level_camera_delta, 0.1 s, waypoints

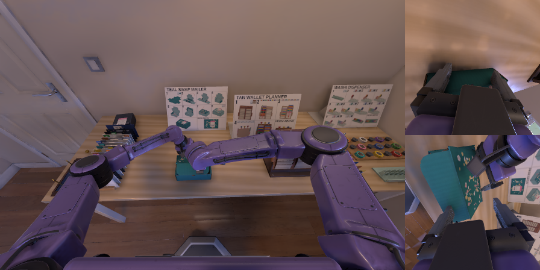R -13 553 346, -1 87 48, -2 -48 87, 94. L -56 674 452, 41 91 1, 91 -41 3, 94. Base. Head 0 48. Camera 717, 0 74 67, 100 0 0

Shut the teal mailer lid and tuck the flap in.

R500521498500500500486 L500500500 B500500500 E500500
